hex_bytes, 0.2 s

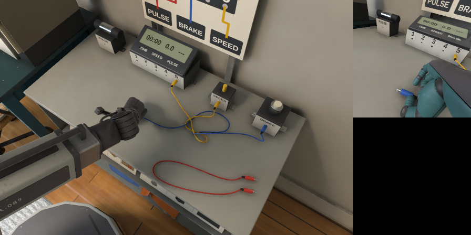R -210 814 494, -39 90 18, 42 0 91, 9, tips 17 28 104, 17 68 105, 6 36 86, -8 32 78, -18 32 70. Base. Camera 827, -3 86 50, 100 3 0

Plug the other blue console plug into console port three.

8087FF88F800800800E6F800800800800800800800800800800800800800800800800800800
